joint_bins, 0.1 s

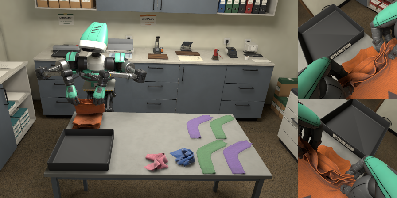R joints 95 38 -73 95 83 -84 52, 531 -68 176, -36 17 -92, 93 17 -33, 3, tips 16 39 124, 21 57 126, 4 57 125, -13 50 122, -27 52 109. L joints 94 37 -72 94 82 -85 52, 529 59 175, -36 -17 -92, -93 17 34, 2, tips 14 -40 123, 19 -57 125, 4 -56 126, -12 -51 122, -28 -52 109. Torso joints 216. Base. Camera 2177 364 1012, -90 4 -44, 3 100 3

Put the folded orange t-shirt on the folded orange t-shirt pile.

127 124 127 119 129 127 124 0 128 128 128 128 128 128 128 128 128 128 128 128 128 128 128 127 124 127 119 129 128 123 0 128 128 128 128 128 128 128 128 128 128 128 128 128 128 128 128 128 128 128
